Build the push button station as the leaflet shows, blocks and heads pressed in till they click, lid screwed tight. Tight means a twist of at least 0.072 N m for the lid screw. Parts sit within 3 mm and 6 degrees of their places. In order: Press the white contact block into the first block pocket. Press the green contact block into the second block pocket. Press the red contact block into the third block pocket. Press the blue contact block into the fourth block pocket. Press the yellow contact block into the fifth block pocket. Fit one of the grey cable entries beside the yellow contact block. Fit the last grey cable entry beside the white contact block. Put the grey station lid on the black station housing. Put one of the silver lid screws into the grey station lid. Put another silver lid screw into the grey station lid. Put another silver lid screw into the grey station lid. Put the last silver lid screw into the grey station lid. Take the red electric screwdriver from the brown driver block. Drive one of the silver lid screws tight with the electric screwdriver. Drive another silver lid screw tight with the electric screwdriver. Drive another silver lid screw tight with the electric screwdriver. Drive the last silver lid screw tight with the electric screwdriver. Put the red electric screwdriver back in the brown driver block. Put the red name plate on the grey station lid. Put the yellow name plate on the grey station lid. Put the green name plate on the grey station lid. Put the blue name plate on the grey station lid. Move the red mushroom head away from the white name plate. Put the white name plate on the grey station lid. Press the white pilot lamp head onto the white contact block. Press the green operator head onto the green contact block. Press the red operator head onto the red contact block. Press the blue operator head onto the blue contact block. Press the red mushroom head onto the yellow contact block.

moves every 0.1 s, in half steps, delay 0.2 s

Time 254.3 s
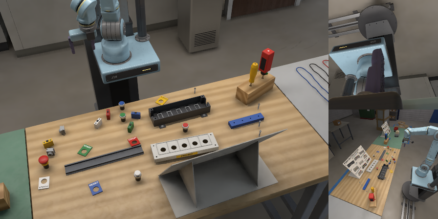C545 R417717559500600499405500468072e424648639

hold
R501512488500506500500
R505532474500516500500
R507560452500528500500
R509582436500538500460
R510594425500544500460
R512600419500546500462
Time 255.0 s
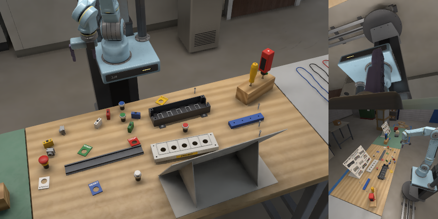C545 R418729550500600500401500487065e424650627

R512600419500546500500
R512602419499548502500
R511600420499548502500
R510598427498542499500
R508598440498534499500
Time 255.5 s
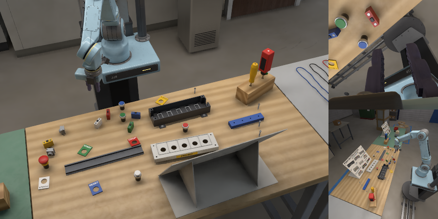C545 R421756528500600501405500530027e427662597

R506592462499522502500
R502572481499512502500
R500548493
R498526499498502499500
R500512500
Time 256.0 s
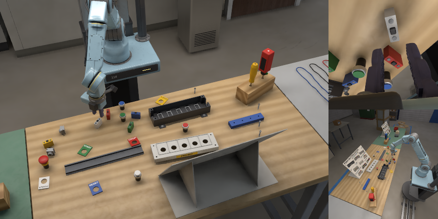C545 R423778518500600500412500548027e429675581

hold
hold
R500502500
R491516495500496500500
R485532491502494501500
R485538493
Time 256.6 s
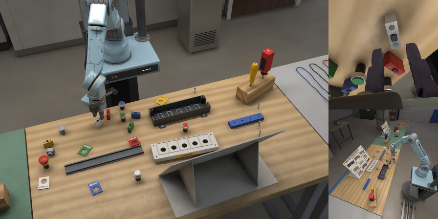C545 R422780518500600500412500548027e429676580

R492532501500498500472
R498518503
R500506500
hold
hold
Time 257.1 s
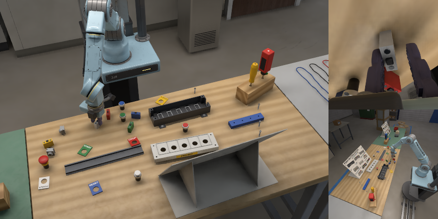C545 R420788517500600500411500545027e427680576

hold
hold
hold
R500496500
R502476501
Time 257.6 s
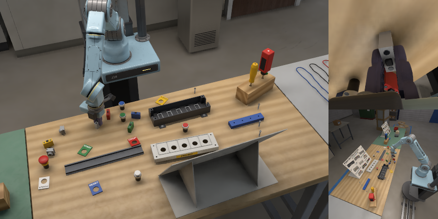C545 R420787517500600500411500545013e427680576

R509454502500498500500
R531442509500492500500
R555444514500488500500
R577464518500484500500
R593486521500480500500
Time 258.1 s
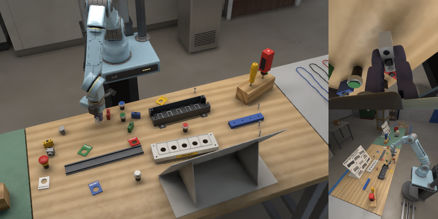C545 R423779518500600500410500543013e429675581

R609496523500478500500
R616498529500476500500
R622502531500474500500
R622500528500476500500
R622500528500476500500
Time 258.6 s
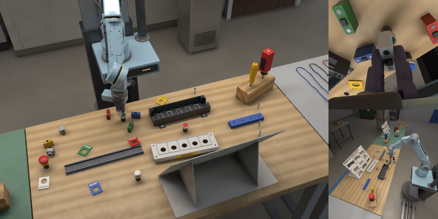C545 R452774525500600500403500523013e444671588

R622500528500474500500
R619500529500474500500
R619500529500476500500
R622500528500476500500
R619500529501476498500
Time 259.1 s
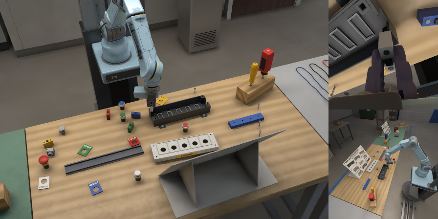C545 R486774533500600500400500499013e459673591

R621502530500474497500
R616502529498476499500
R603500524500480500500
R588504520500482500500
R565520514500486500500
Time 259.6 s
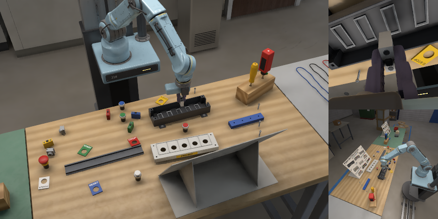C545 R518774541500600500403500477013e474681593

R544534511500490500500
R525538507
R509530502
R501518498
R498510499
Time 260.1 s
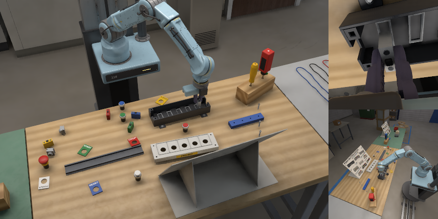C545 R532781544499600500405500467013e482688592

hold
hold
hold
R500508500501500498500
R500518500
R500524500
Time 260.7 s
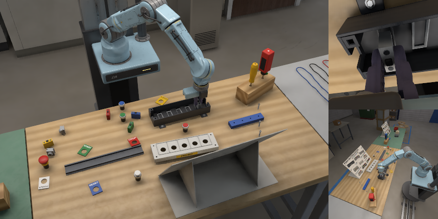C545 R532783544500600500405500468013e482689591

R500520500
R500508500
R500498500
R500496500
hold
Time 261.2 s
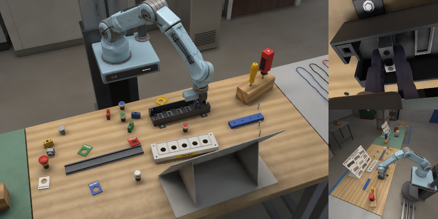C545 R532786544500600501405500468013e482690590

hold
R500496500502500501514
R500496500502500501506
hold
hold
R500500500
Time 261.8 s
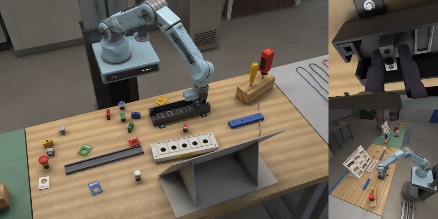C545 R532786544500600501405500468019e482690590

R500498500
R500482500
R500458500
R488442496498504499500
R468440486500508500500
R445454476500514500509
R423476469500518500500
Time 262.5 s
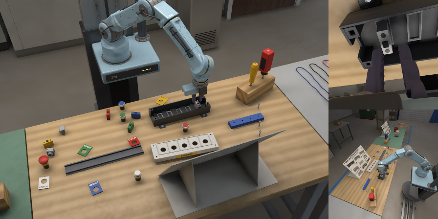C545 R529775543500600501404500471019e478684593

R404492461500522500500
R387498451500526500500
R378500449500530500500
R375500449500530500500
R378502449500530500500
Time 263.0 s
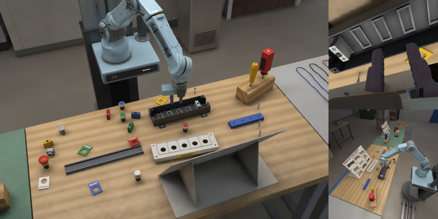C545 R502772531500600500400500493028e464677590

R379500447499530502500
R381500451499530502500
R393500456500526500500
R411508462500522500500
R434522472500516500500
